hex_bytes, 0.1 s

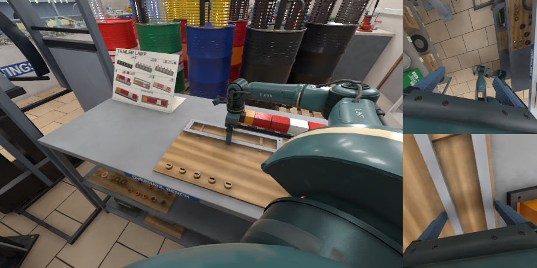R 133 448 533, 1 100 0, 35 -1 94, 110. L -515 120 -33, 1 100 1, 77 -1 64, 110. Base. Head -40 40. Camera 476, 0 65 76, 100 0 0

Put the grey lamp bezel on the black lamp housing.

8008008008008008005D1800800800800800800000800800800800800
